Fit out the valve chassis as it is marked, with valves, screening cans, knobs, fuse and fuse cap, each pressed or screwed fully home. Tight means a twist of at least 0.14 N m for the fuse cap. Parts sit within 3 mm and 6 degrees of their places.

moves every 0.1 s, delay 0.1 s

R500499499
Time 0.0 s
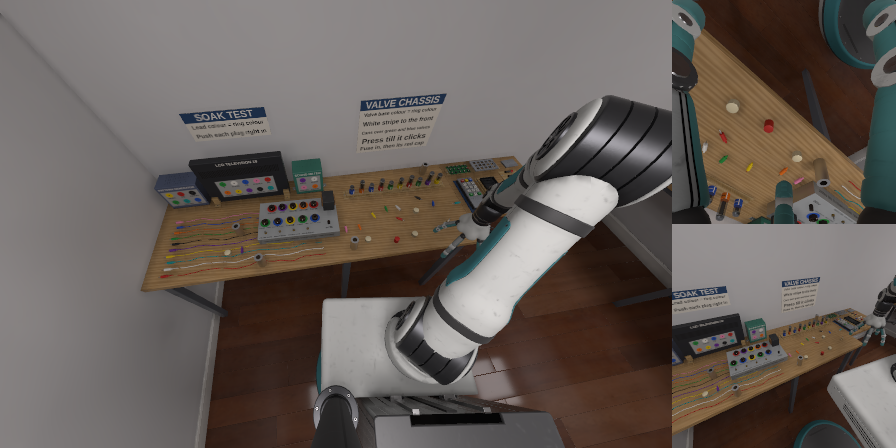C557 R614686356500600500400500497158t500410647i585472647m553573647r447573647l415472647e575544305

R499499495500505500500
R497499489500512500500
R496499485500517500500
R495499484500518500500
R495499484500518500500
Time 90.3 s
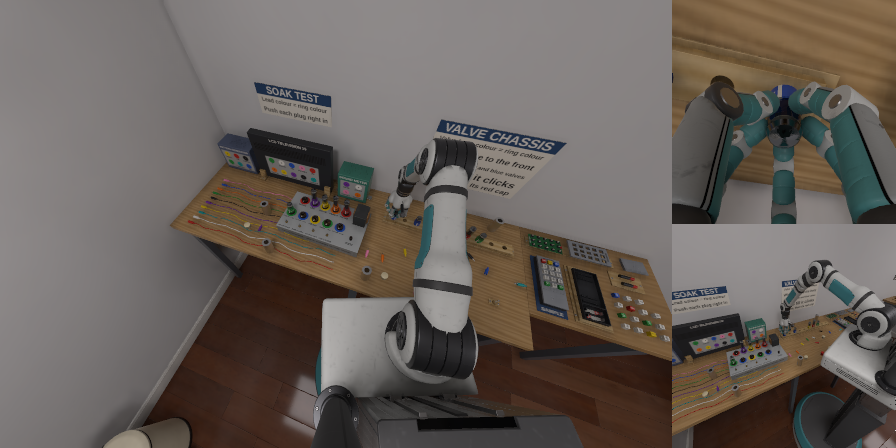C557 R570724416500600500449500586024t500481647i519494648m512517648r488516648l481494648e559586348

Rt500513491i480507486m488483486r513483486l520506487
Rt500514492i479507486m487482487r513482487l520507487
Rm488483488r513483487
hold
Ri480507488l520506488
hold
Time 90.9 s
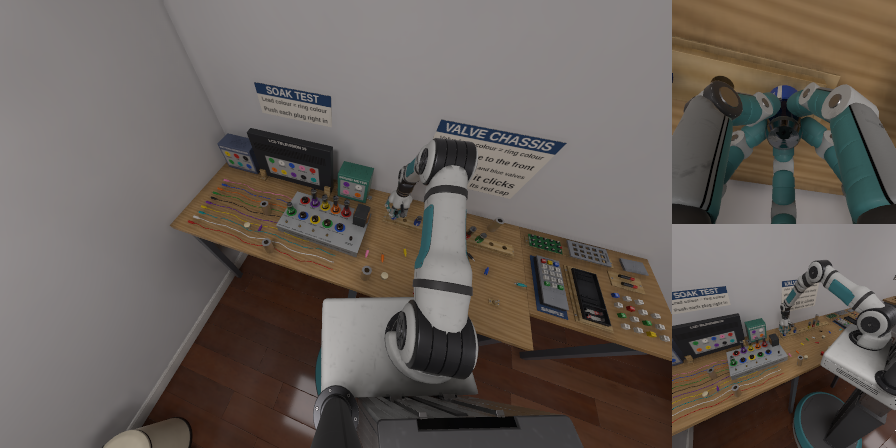C557 R570724416500600500449500586021t500482646i517494646m511515646r489515646l482494646e559586348

hold
R500487499
R500474499
R498460499
R494453498500501500500
R485451499500502500500
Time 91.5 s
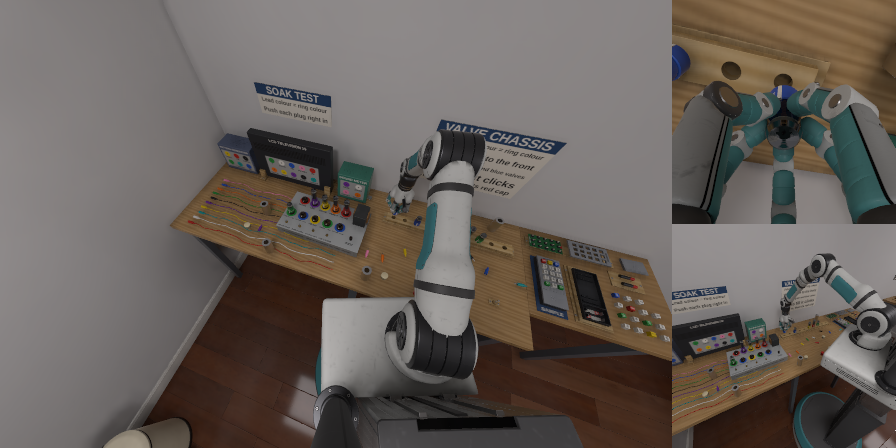C557 R569712416500600501449499586021t500481646i517494646m511515646r489515646l482494646e558579345

R476454498499503500500
R466462497499504500500
R457471497500505500500
R452480496500506501500
R450486496500507501500
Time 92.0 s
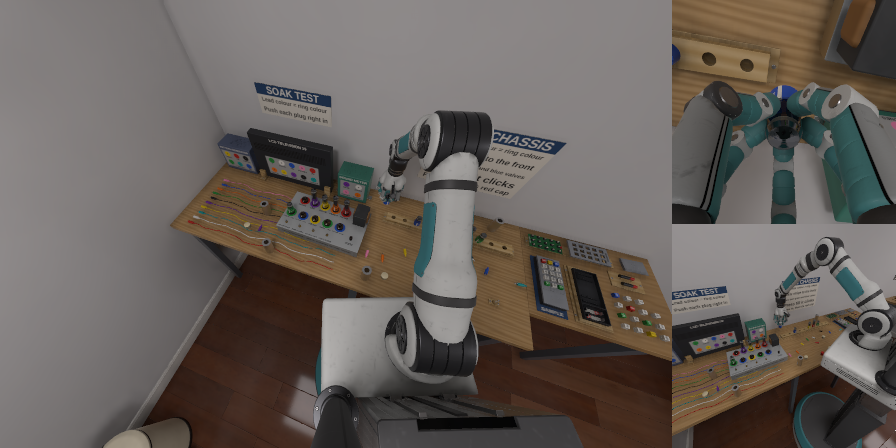C557 R552692415501600501455500590021t500481646i517494646m511515646r489515646l482494646e550564337

R449490496500507500500
R448491496500507500500
R448490496499507501500
R449490496500507501500
R449491497500506501500
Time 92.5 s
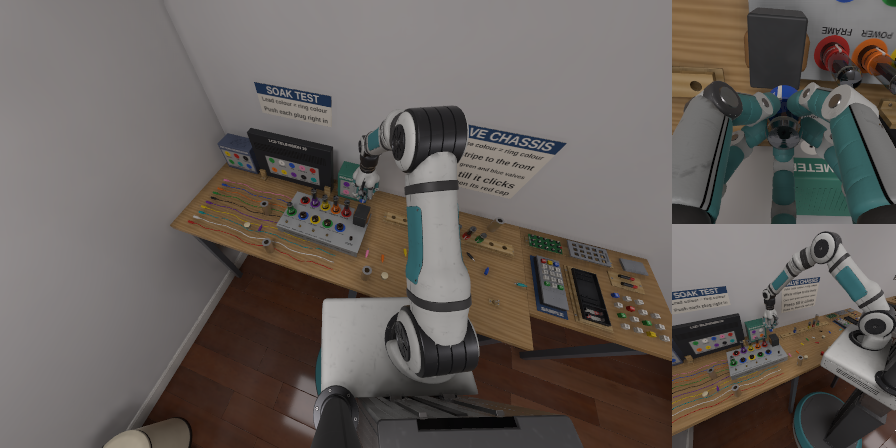C557 R524687413500600500468500595021t500482646i517494646m511515646r489515646l482494646e537561334

R449491496500506500500
R449490496500507500500m489483488r513484488l520505487
R449490496500507501500
R449491497500507501500
R449491496500507501500
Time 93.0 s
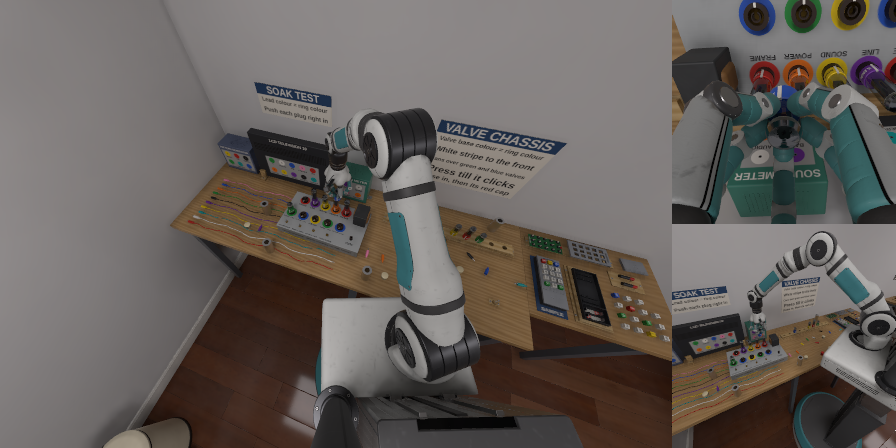C557 R496682411501600500480500598021t500482646i517494646m511515646r489515646l482494646e525561332

R449490496500506500500
R449491496500506500500
R450496496500507501500
R452501496500506501500
R459510497500505501500
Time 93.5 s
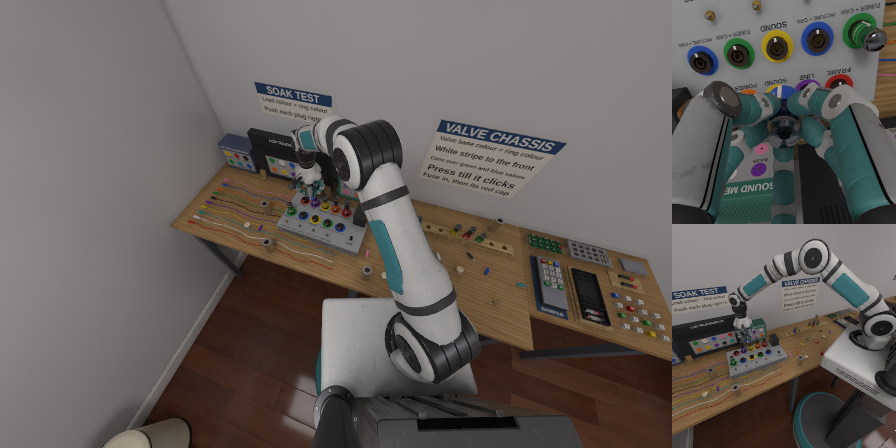C557 R469679409501600500492500600021t500482646i517494646m511515646r489515646l482494646e513566331

R468518498501504501500
R480522498501503500500
R489522498
R496518498500501501500
R500513499
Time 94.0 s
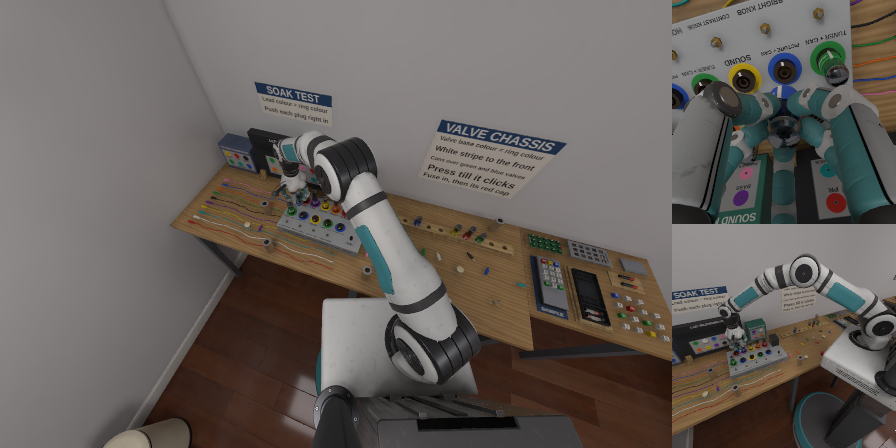C557 R456690408501600500498500600021t500482646i517494646m511515646r489515646l482494646e504577333

R501506499
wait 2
R501499499
hold
Ri480508487m489483489r512483488l520504488
R502498499
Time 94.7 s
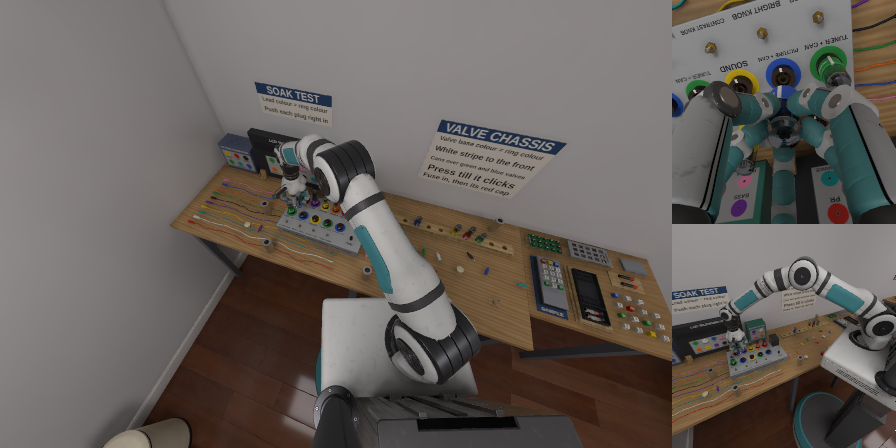C557 R455693408500600500498500600021t500482646i517494646m511515646r489515646l482494646e503579334

hold
hold
R502499499
hold
hold
R503509502
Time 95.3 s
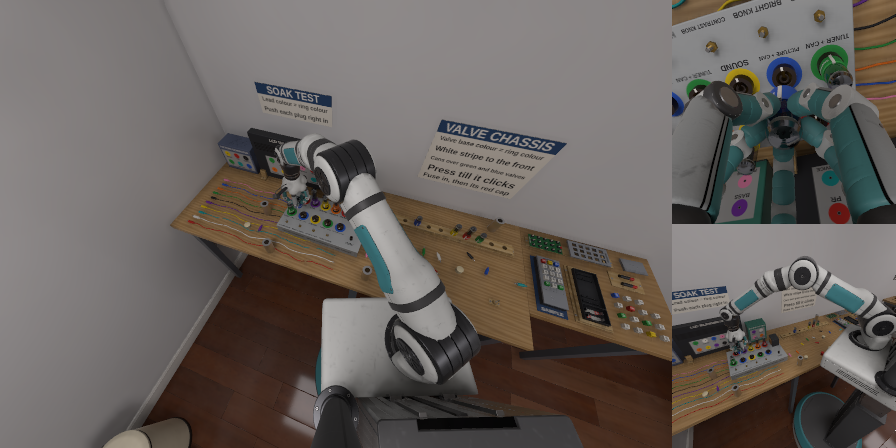C557 R456693408500600500498500600021t500481646i517494646m511515646r489515646l482494646e504579334

R505521505
R507531506500499500500
R506533505
R504527503
R502518500
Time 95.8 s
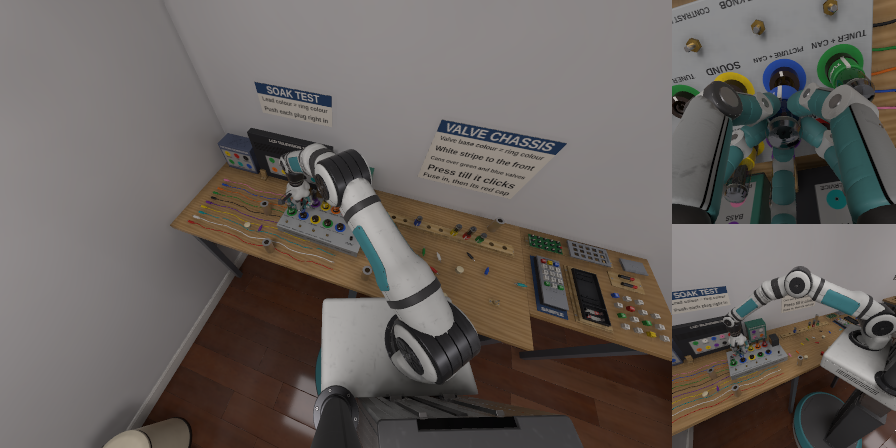C557 R458706411500600500497500600021t500481646i517494646m511515646r489515646l482494646e503587337

R501512499
R501509499
R501504499
hold
hold
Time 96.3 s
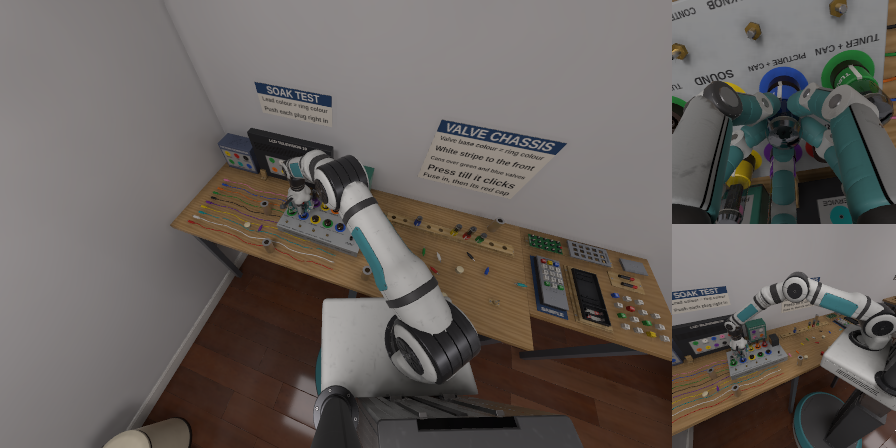C557 R458712411500600500497500600021t500481646i517494646m511515646r489515646l482494646e502592339

hold
R501504499
R501508499
R501510499
R502512498m490483489r513484488l520506488
R502515498
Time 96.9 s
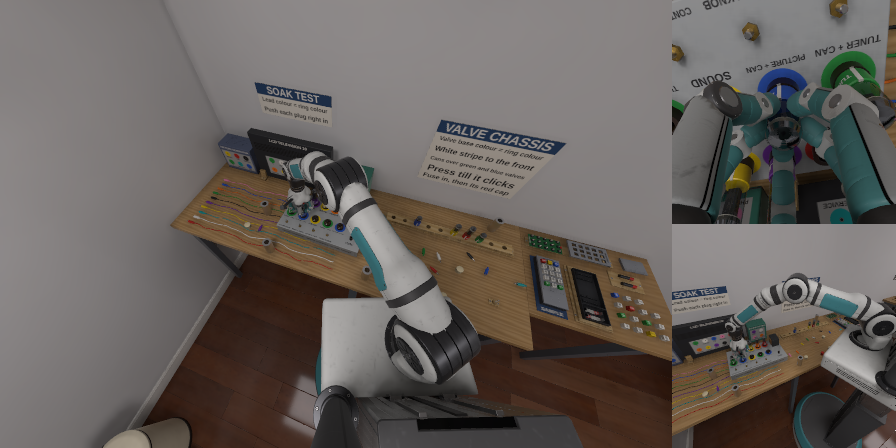C557 R457713412500600500497500600021t500482646i517494646m511515646r489514646l482494646e502593340

R502517498i480507488m488483488l519507489
hold
hold
R502509499
R502503499
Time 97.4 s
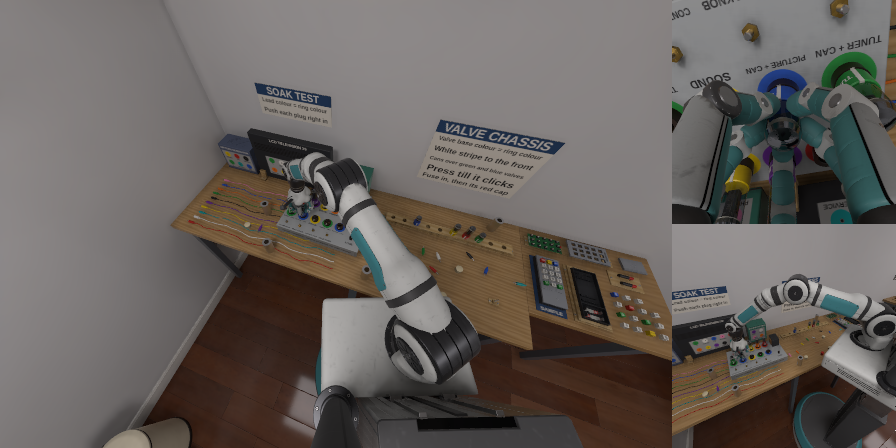C557 R457714413500600501497499600021t500481646i517494646m511515646r489514646l482494646e501595341

R502499499
R502496498
R502495499
hold
hold
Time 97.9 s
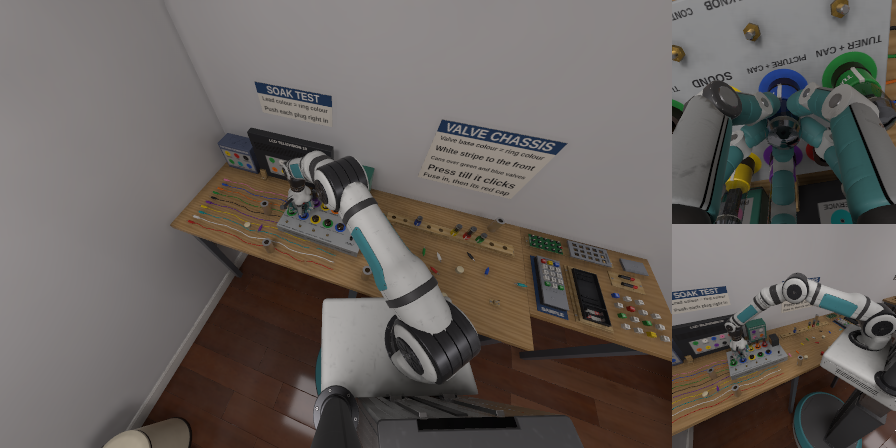C557 R458713411500600500497500600021t500481646i517494646m511515646r489514646l482494646e502593339

R501497499t500507497i489504495m494491495r507491495l510503495
R501498499t500499500i499500500m500499500r500499500l501500500
Ri501500500m500501500r500501500l499500500
R501499499r500500499
Rt500500499i500500499m500500499r500501499l500500499
Rt500499499i501500499m500501499r499501499l499500499
Rt500497499i503499499m502502499r498503499l497499499
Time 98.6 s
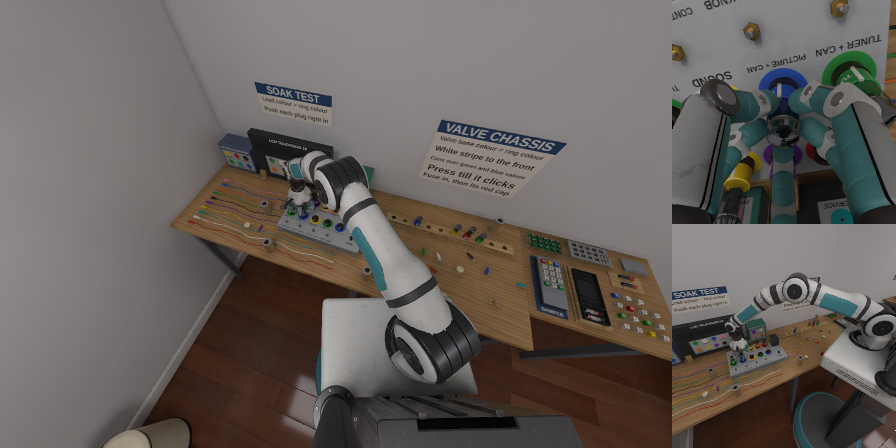C557 R458713412500600500497500600026t500479646i520493647m512517647r487516646l480493646e502593339

Rt500497500m502503500r498502500
R501497499t500498500m502502500
R501486499t500499501i502500501r499502501l499500501
R502473499t500498501i503500501m501502501r499503501l498500501
R506459498
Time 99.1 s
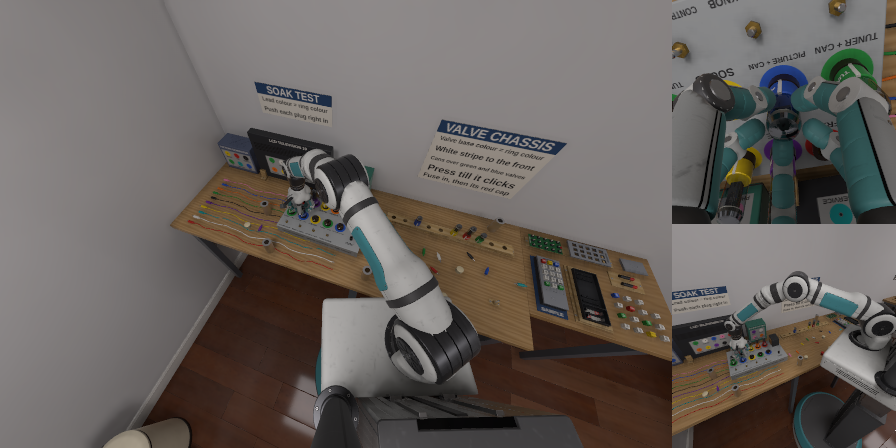C557 R458709412500600500497500600032t500476646i523492646m514519646r485519646l477492646e502591339

R512451497
R524453495m501501500
R536462493
R547477491
R553490491500501500500
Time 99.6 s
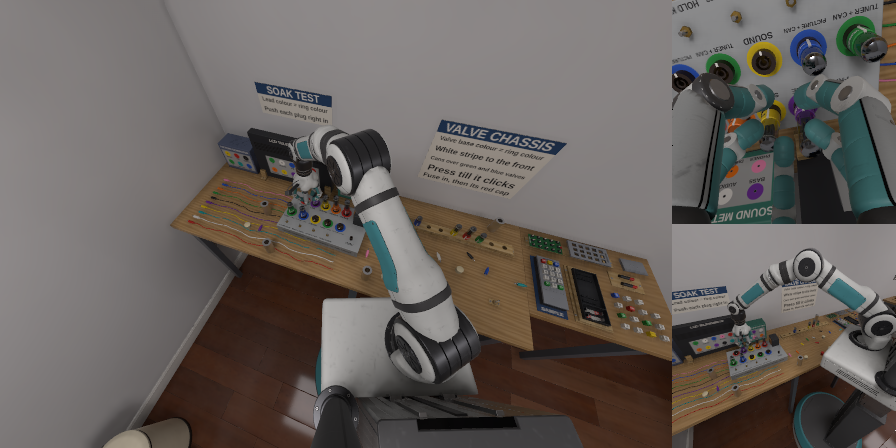C557 R470688410500600501497499600036t500474647i525492647m515521647r485521647l476492646e510573334

R556500490
R556504490
R556505490
R556505490
R555504490
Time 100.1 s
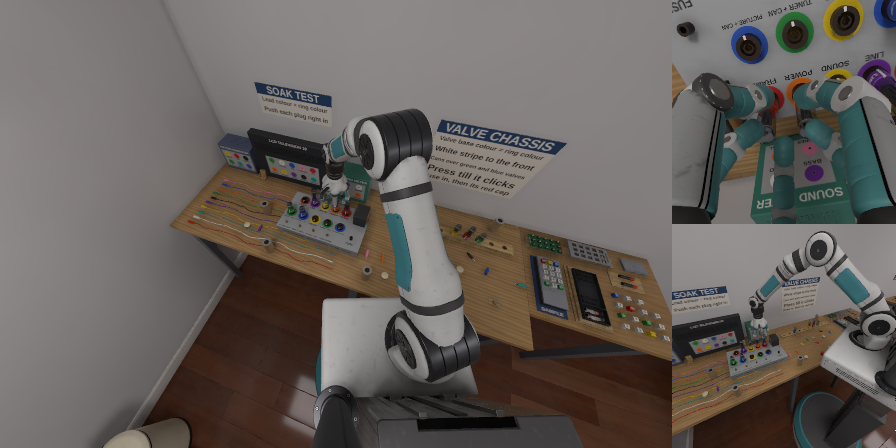C557 R499689406499600501498499600036t500474647i525492647m515521647r485521647l476492646e523561331

R555505490500501499500
R555505490
R556505490
R556505490
R555505490
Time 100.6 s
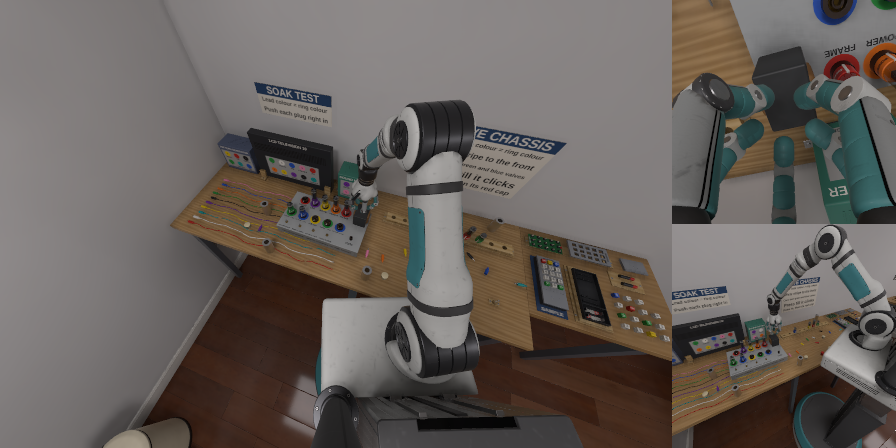C557 R528692401500600501499499600036t500474647i525492647m515521647r485521647l476492646e536557330

R555505490
R555505490500501500500
R555505490
R556505490
R556505490
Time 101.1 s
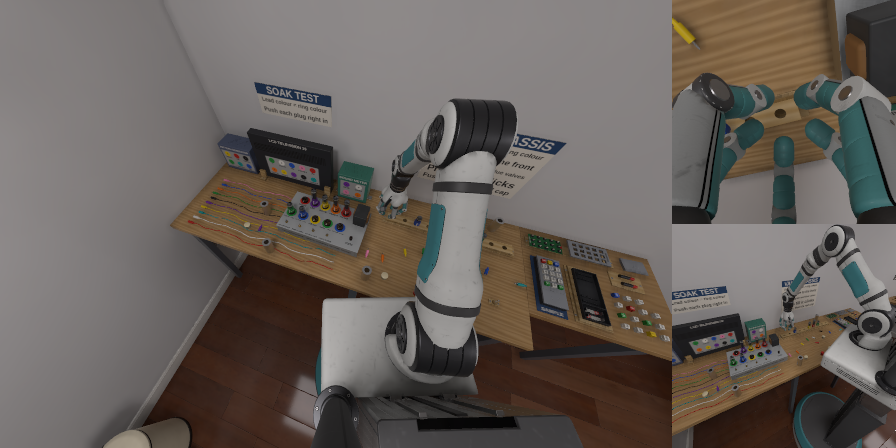C557 R558695397499600500500500600036t500474647i525492647m515521647r485521647l476492646e550556330

R555505490
R555505490
R555505490500501499500
R555506490
R555505491
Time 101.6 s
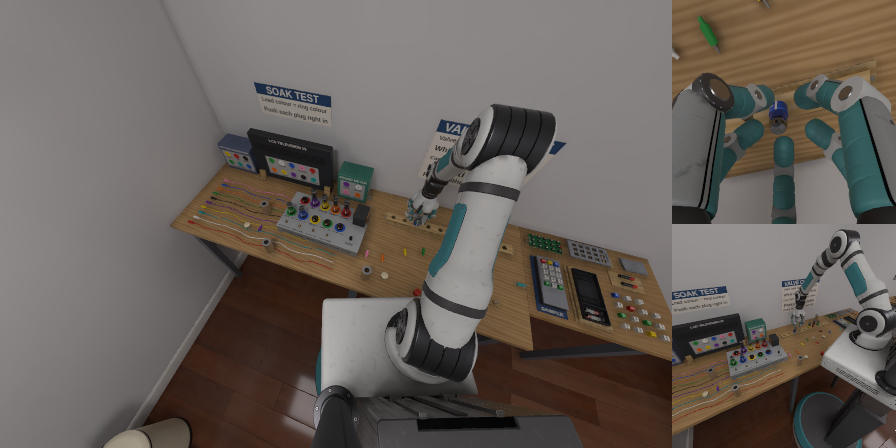C557 R587698392500600500501500600036t500474647i525492647m515521647r485521647l476492646e565558329

R554505490
R554505490
R554505490
R555505490
R554505490500501499500
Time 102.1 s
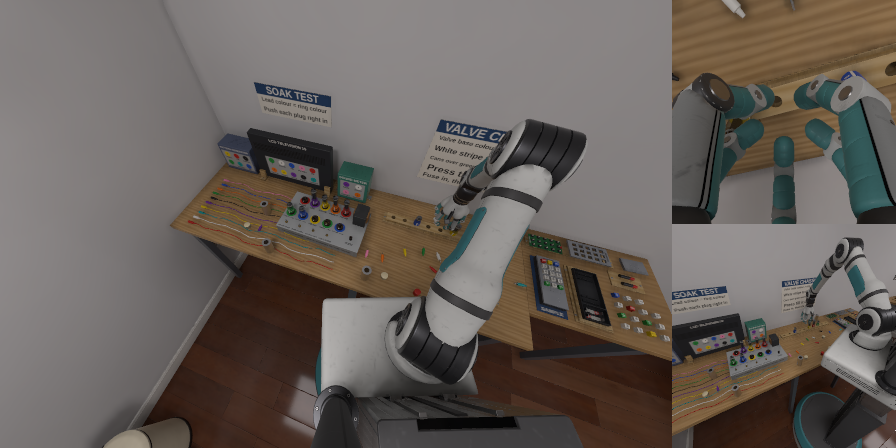C557 R617702388500600500501500600036t500474647i525492647m515521647r485521647l476492646e580564328

R554505490
R554505491
R553505490
R548505491500501500500
R543504492
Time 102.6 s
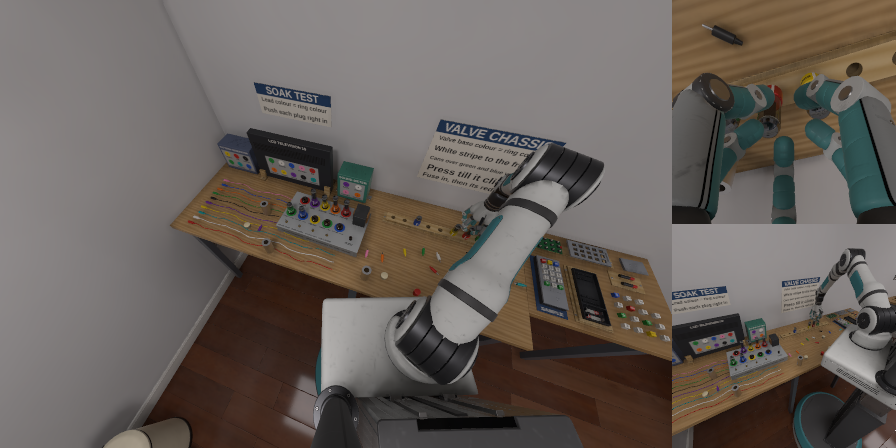C557 R646705384500600500502500600036t500474647i525492647m515521647r485521647l476492646e594574326

R535503493
R529502494
R521501496
R515500497
R507499498
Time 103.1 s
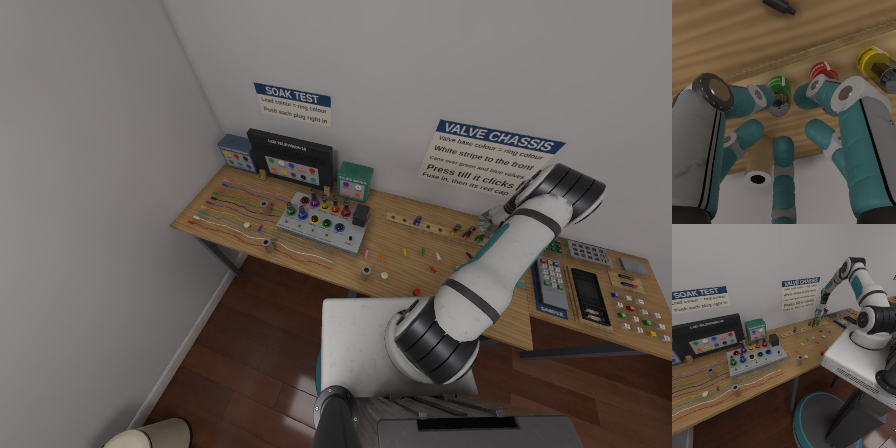C557 R662707382500600500502500600036t500474647i525492647m515521647r485521647l476492646e603583324

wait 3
R499499499
hold
R497499499
hold
hold
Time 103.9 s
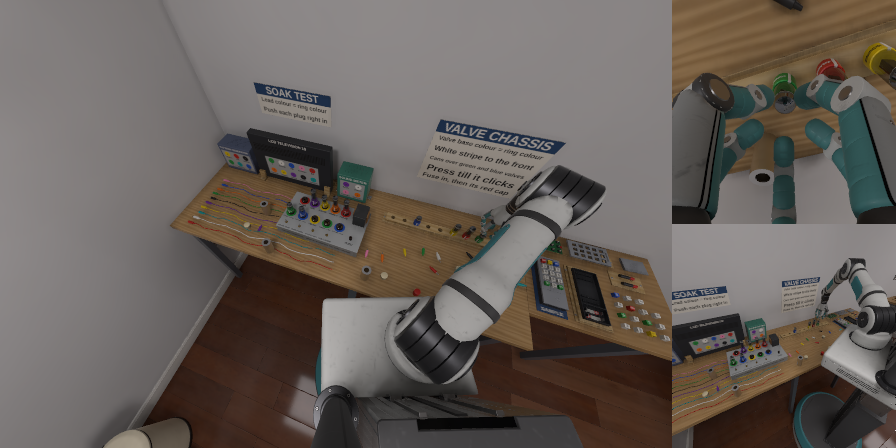C557 R663707381500600500502500600036t500474647i525492647m515521647r485521647l476492646e604584324

hold
R502490502
R505485506
R506503508
R504529506500501500500
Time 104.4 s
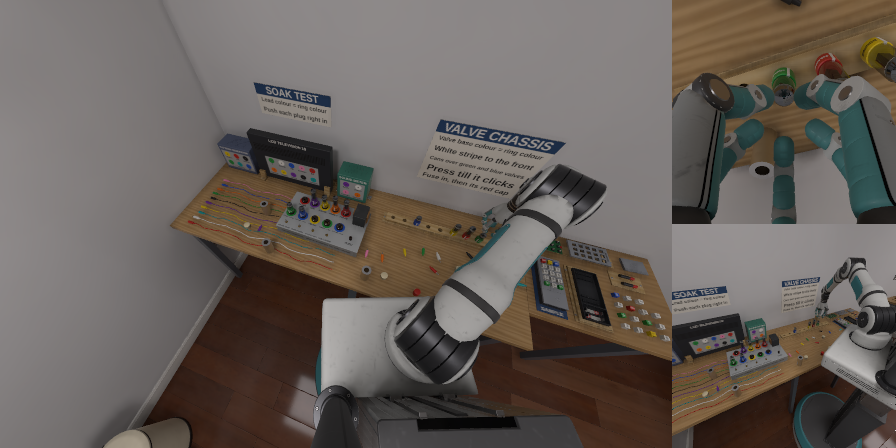C557 R664704383500600500502500600036t500474647i525492647m515521647r485521647l476492646e604584324

R502541503
R501538501
R499530499
R499521499
R499510499
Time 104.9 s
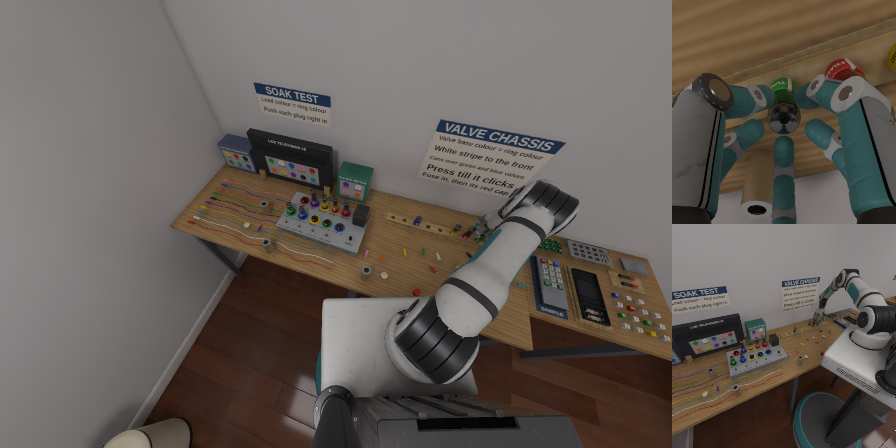C557 R666722385500600500503500600036t500474647i525492647m515521647r485521647l476492646e607599327

hold
hold
Rt500502500i497501500m499498500r501498500l501500500
Rt500505500i494502500m497496500r503496500l505501500
Rm497496500
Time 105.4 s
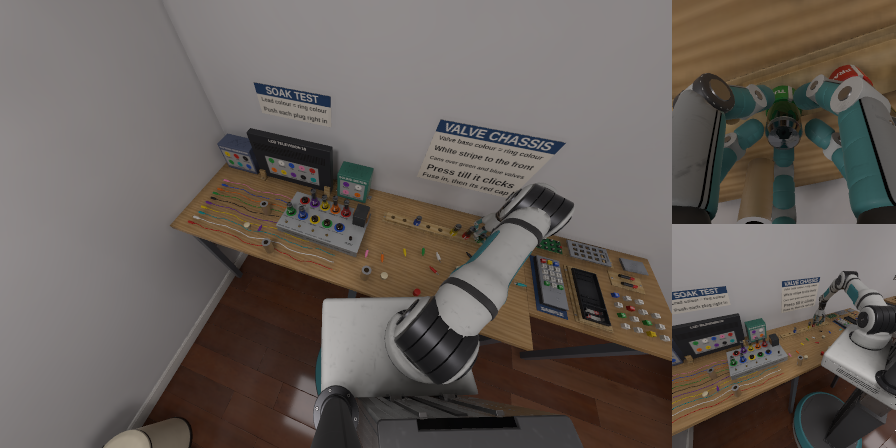C557 R666725385500600500503500600034t500475647i524492647m515521647r485520647l476492646e607601327

Rt500505500i494502500m497496500r503496500l505501500
Rt500505500i494502500m497495500r503496500l505502500
Rt500505500i494502499m497495500r503495500l505502500
Rt500503499i495501497m497497498r503496498l504501498
Rt500508495i487504492m492490493r508489493l512503493
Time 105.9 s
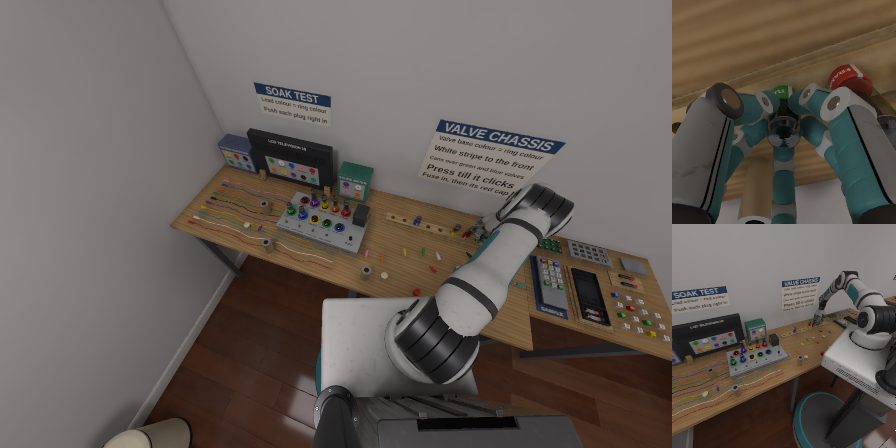C557 R666724385500600500503500600024t500481648i518494648m512516648r488516648l481494648e607601327

Rt500513492i480506487m488484488r512483487l519506488
Rt500515491i478507486m487483487r514482486l521507487
hold
Ri479507487r513483487
Rl520506487
hold
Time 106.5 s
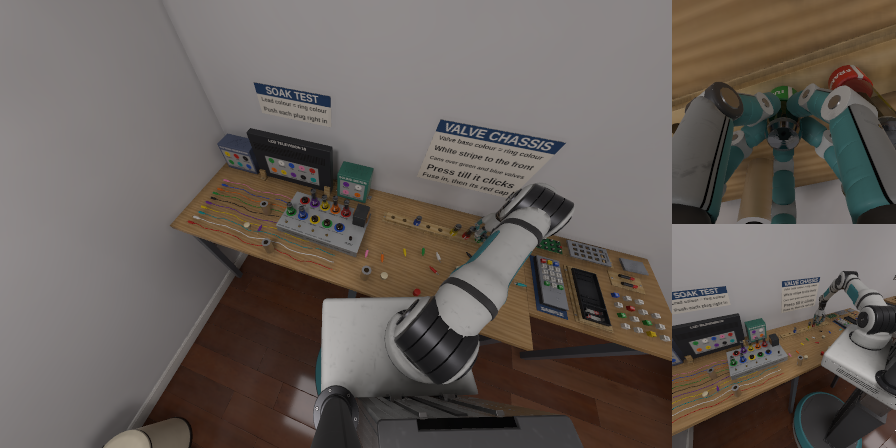C557 R666725385500600500503500600022t500482646i517495647m511515646r488515647l482494646e607601327

hold
R499486499
R499471499
R498456499
R495449499500499500500
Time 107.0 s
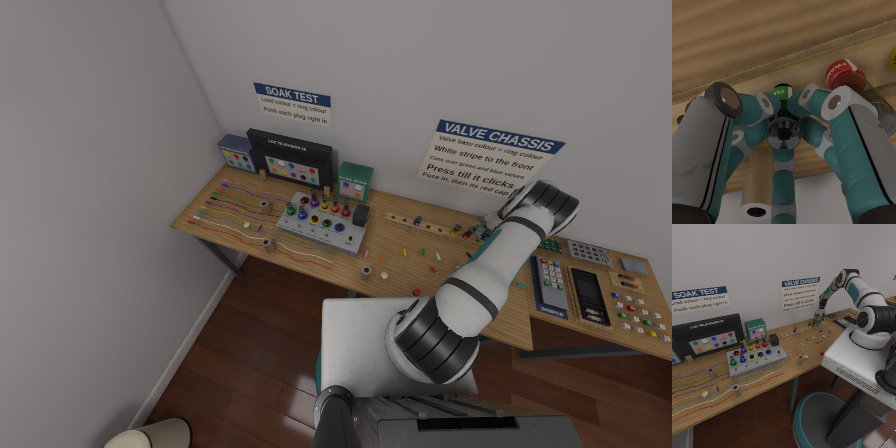C557 R666719385500600500503500600022t500482646i517495647m511515646r488515647l482494646e606596326

R487446501500498500500
R476451501499498500500
R462462502499496500500
R453474503500495500500
R447486504500494501500
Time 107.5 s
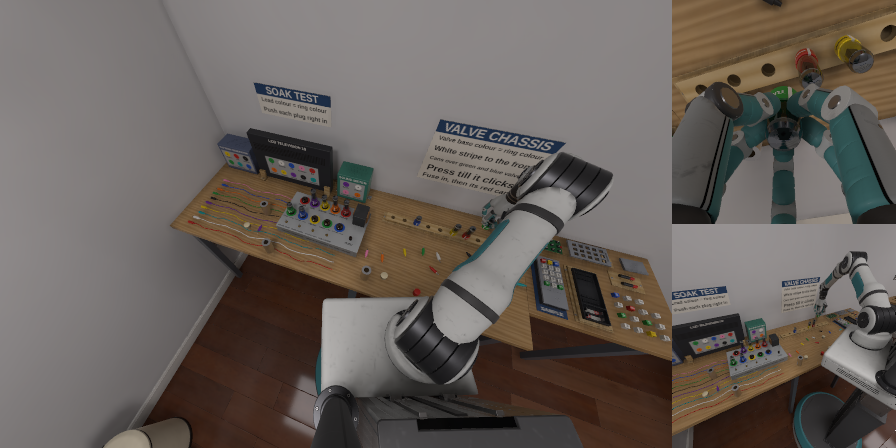C557 R656694385501600500499500600021t500482646i517495647m511515646r488515647l482494646e598575323

R445494504500494501500
R443499504500494500500l520505488
R443500503500494500500
R443500503500494501500
R444499504500494501500
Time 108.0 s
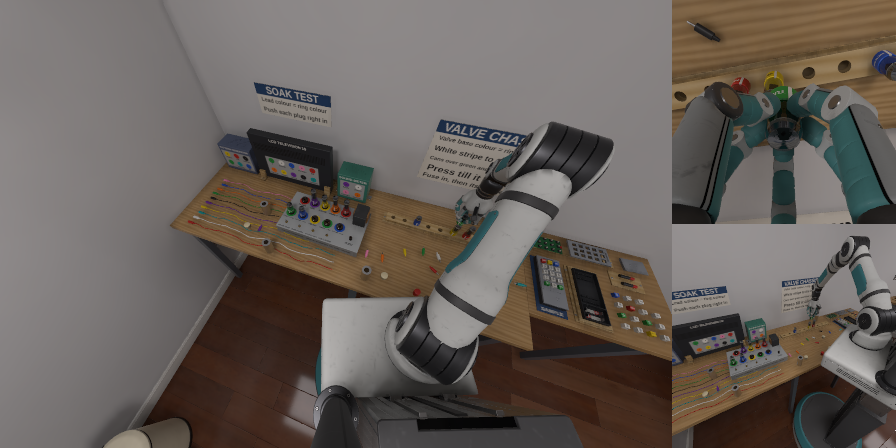C557 R627691387501600500488500599021t500482646i517495647m511515646r488515647l482494646e583561323

R444499504500494500500
R444500504500494500500
R444500504500494501500
R445500503500494501500
R445500503500494501500
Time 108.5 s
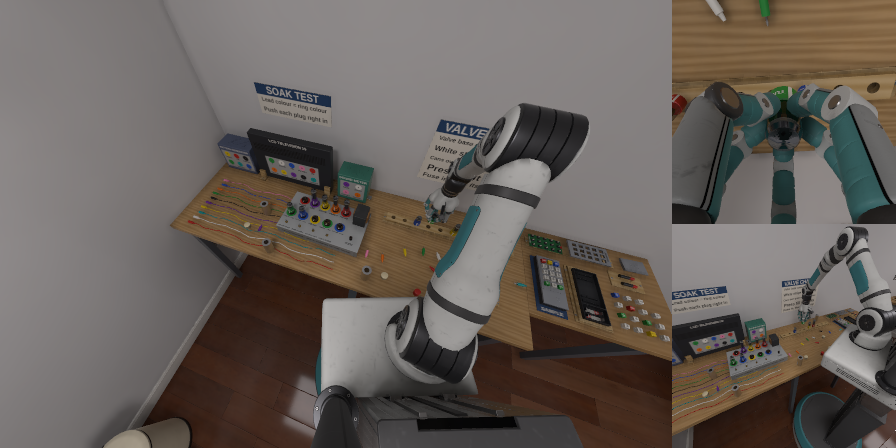C557 R597692390501600500477500597021t500482646i517495647m511515646r488515647l482494646e570555324

R444500504500494500500
R444500504500494500500
R445500503500494501500
R445500504500494501500
R445500504500494501500
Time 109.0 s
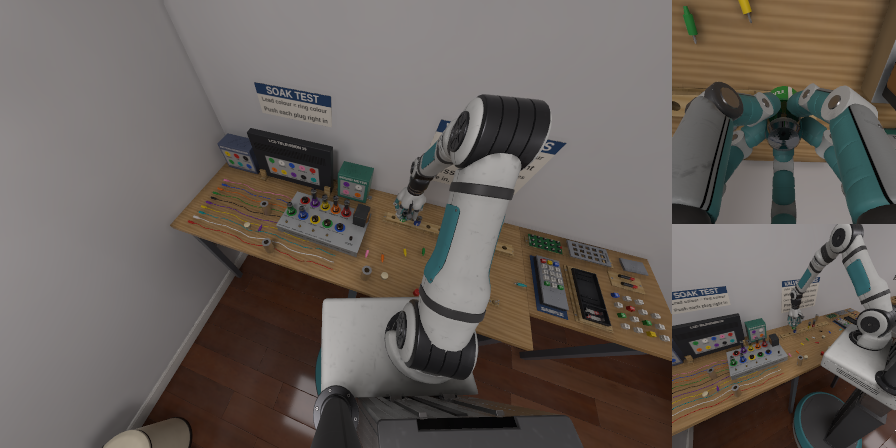C557 R567692391501600500466500594021t500482646i517495647m511515646r489515647l482494646e556552325

R445500504500494501500
R445500504500494501500
R445500504500493500500
R445500503500494500500i480506488m487485488r514483487l520504488
R445500503500494501500
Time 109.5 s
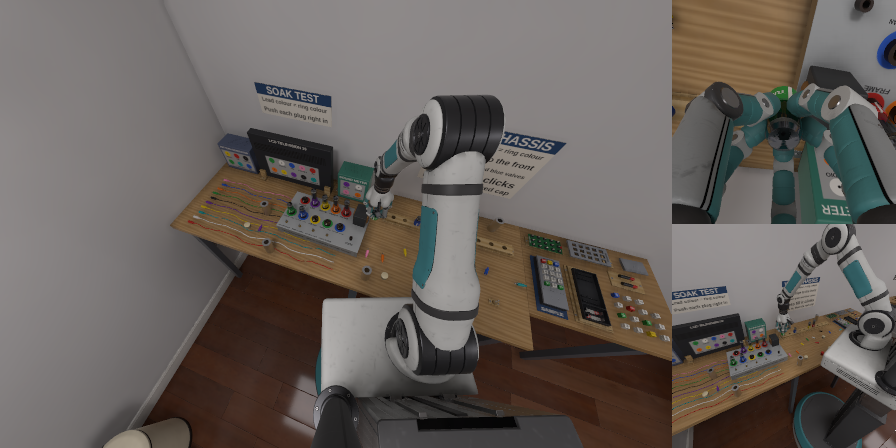C557 R537693394501600500456501590021t500482646i517495647m511515646r489515647l482494646e541553327

R446500504501494501500
R446500504501494501500
R447500504500494501500
R452501503500494501500
R457502503500495501500
